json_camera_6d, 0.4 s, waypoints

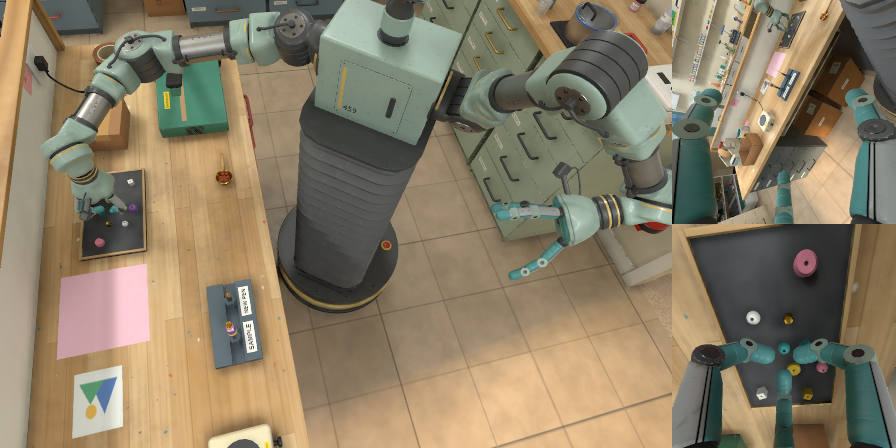R -594 -45 1086, -11 46 88, -91 -39 10, 24, tips 0 -20 132, 17 10 132, -17 10 132. L 318 16 775, -92 22 32, 13 -59 80, 142, tips 0 82 147, 71 -41 147, -71 -41 147. Base. Camera 1037, 11 -46 -88
{"right": {"position": [-0.594, -0.045, 1.086], "rotation": [-0.392, 0.795, -0.463, -0.914, -0.395, 0.096], "gripper": 0.024, "thumb": [0.000, -0.020, 0.132], "index": [0.017, 0.010, 0.132], "middle": [-0.017, 0.010, 0.132]}, "left": {"position": [0.318, 0.016, 0.775], "rotation": [-0.368, -0.775, -0.514, 0.135, -0.591, 0.795], "gripper": 0.142, "thumb": [0.000, 0.082, 0.147], "index": [0.071, -0.041, 0.147], "middle": [-0.071, -0.041, 0.147]}, "base": [0.000, 0.000, 0.000]}

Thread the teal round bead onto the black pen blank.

{"right": {"position": [-0.597, -0.029, 1.111], "rotation": [-0.392, 0.796, -0.462, -0.914, -0.395, 0.095], "gripper": 0.024, "thumb": [0.000, -0.019, 0.132], "index": [0.018, 0.010, 0.133], "middle": [-0.018, 0.010, 0.133]}, "left": {"position": [0.318, 0.015, 0.775], "rotation": [-0.367, -0.776, -0.514, 0.134, -0.591, 0.796], "gripper": 0.142, "thumb": [0.000, 0.082, 0.147], "index": [0.071, -0.041, 0.147], "middle": [-0.071, -0.041, 0.147]}, "base": [0.000, 0.000, 0.000]}
